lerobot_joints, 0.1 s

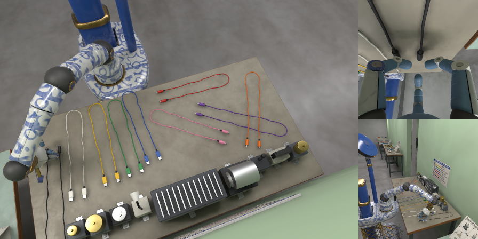R joints 29 49 -15 65 -8 94 84, 392 -344 36, -54 5 -84, -49 -83 27, 30, tips 0 -23 133, 20 11 133, -20 11 133. Torso joints 403. Base. Camera 866 69 1086, -37 15 -92, 33 94 2
{"j1.pos": 29.4, "j2.pos": 49.1, "j3.pos": -14.9, "j4.pos": 64.6, "j5.pos": -7.9, "j6.pos": 94.1, "j7.pos": 83.9, "grip.pos": 21, "thumb_x.pos": 0.0, "thumb_y.pos": -23.2, "thumb_z.pos": 132.5, "index_x.pos": 19.9, "index_y.pos": 11.4, "index_z.pos": 133.0, "middle_x.pos": -20.0, "middle_y.pos": 11.4, "middle_z.pos": 132.7, "t1.pos": 402.9, "forward.pos": 0.0, "left.pos": 0.0, "turn_left.pos": 0.0}

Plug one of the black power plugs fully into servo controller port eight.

{"j1.pos": 29.4, "j2.pos": 49.1, "j3.pos": -14.9, "j4.pos": 64.7, "j5.pos": -7.9, "j6.pos": 94.0, "j7.pos": 83.9, "grip.pos": 18, "thumb_x.pos": 0.0, "thumb_y.pos": -23.4, "thumb_z.pos": 132.6, "index_x.pos": 19.5, "index_y.pos": 11.3, "index_z.pos": 133.1, "middle_x.pos": -10.0, "middle_y.pos": 5.4, "middle_z.pos": 135.7, "t1.pos": 402.9, "forward.pos": 0.0, "left.pos": -0.1, "turn_left.pos": 0.0}
